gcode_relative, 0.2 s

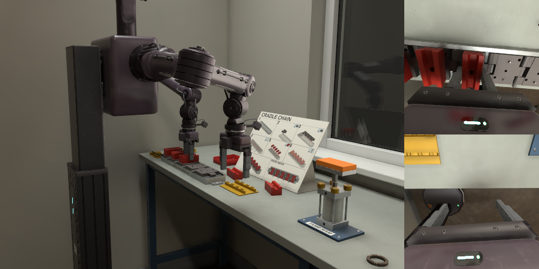R 283 -370 138, -1 0 -100, 7 -100 0, 110. L 381 147 66, -1 0 -100, -1 -100 0, 40. Base. Camera -405 -1378 471, 48 86 -17, 87 -49 0

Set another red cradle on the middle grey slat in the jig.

T1 G91 G1 X0.4 Y0.3 Z-0.1 A0.0 B0.0 C0.0 S70.0
T2 G91 G1 X-0.1 Y0.3 Z-0.8 A0.1 B0.1 C0.0 S60.4
